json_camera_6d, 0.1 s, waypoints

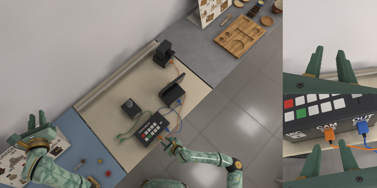R 157 318 1156, -42 -16 90, 71 -67 22, 33. L -395 83 649, -39 -69 61, 91 -41 11, 26. Base. Camera 2129, -4 -34 -94
{"right": {"position": [0.157, 0.318, 1.156], "rotation": [-0.561, -0.730, -0.390, 0.715, -0.665, 0.216], "gripper": 0.033}, "left": {"position": [-0.395, 0.083, 0.649], "rotation": [-0.175, -0.592, -0.787, 0.905, -0.411, 0.108], "gripper": 0.026}, "base": [0.000, 0.000, 0.000]}

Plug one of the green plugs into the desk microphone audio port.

{"right": {"position": [0.156, 0.318, 1.158], "rotation": [-0.557, -0.730, -0.395, 0.711, -0.665, 0.227], "gripper": 0.033}, "left": {"position": [-0.346, 0.044, 0.690], "rotation": [0.005, -0.664, -0.747, 0.965, -0.193, 0.178], "gripper": 0.026}, "base": [0.000, 0.000, 0.000]}
